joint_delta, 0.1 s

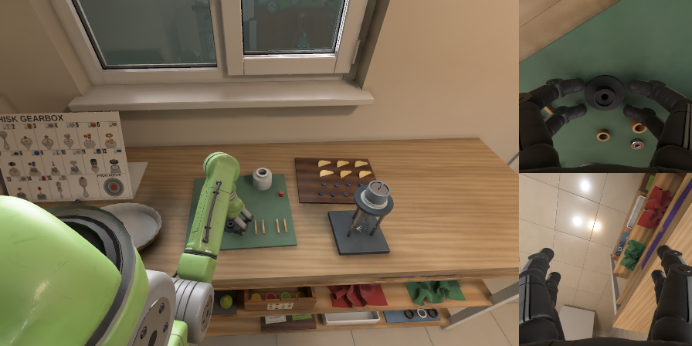R joints 30 1 97 20 108 162 27, 473 -425 185, 0 0 -100, 64 77 0, 126, tips 18 -74 147, 18 74 147, -18 74 147, -18 -74 147. L joints 20 -24 75 58 53 -139 -53, 443 325 14, 0 0 -100, -7 100 0, 47, tips 18 32 130, 18 -31 131, -18 -31 131, -18 31 131. Torso joints 691. Base. Head 28 46. Camera 104 37 699, 61 33 -72, 47 -88 0

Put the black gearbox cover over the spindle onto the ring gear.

L499500493504494508496499t500499500i500501500m500500500r500500500 B500500500
